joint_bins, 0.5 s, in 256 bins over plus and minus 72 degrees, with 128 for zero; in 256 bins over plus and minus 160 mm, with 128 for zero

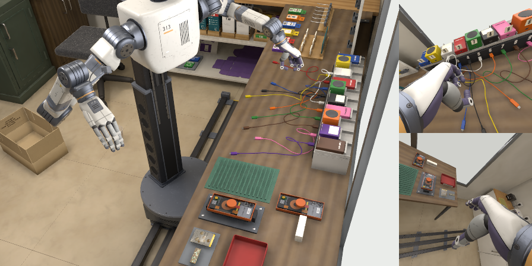R joints -14 59 56 126 75 -102 9, 359 -479 372, 0 0 -100, 100 0 0, 96, tips 15 -12 123, 21 106 124, 4 106 125, -13 107 122, -28 104 102. L joints -52 45 40 126 42 -56 53, 336 483 137, 14 -24 -96, -78 -63 5, 12, tips 18 -28 106, 17 -65 108, 7 -43 75, -10 -40 66, -21 -39 59. Torso joints 788. Base. Camera 1319 -883 1237, -58 47 -66, 67 74 -6

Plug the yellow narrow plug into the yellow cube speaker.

128 128 128 128 128 128 128 255 128 128 128 128 128 128 128 128 128 128 128 128 128 128 128 132 120 127 118 191 120 14 30 128 128 128 128 128 128 128 128 128 128 128 128 128 128 128 128 128 128 128
